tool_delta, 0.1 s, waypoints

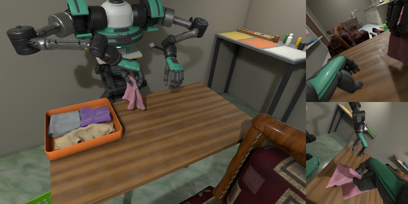R -83 388 709, 9 100 3, 89 -9 44, 2, tips 16 42 122, 20 58 125, 4 59 125, -13 55 122, -28 58 109. L 81 450 809, -18 96 -24, -45 13 88, 30, tips 14 -24 124, 21 -69 125, 4 -70 126, -13 -70 122, -27 -71 109. Base. Camera 541, 0 56 83, 100 -1 0

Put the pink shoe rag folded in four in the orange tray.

R511468501495501499499t500504499i500496499m500499500r500500500l500501500 L500500501501500500499t500500500i500500500m500501500r500500500l500500500 B500500500
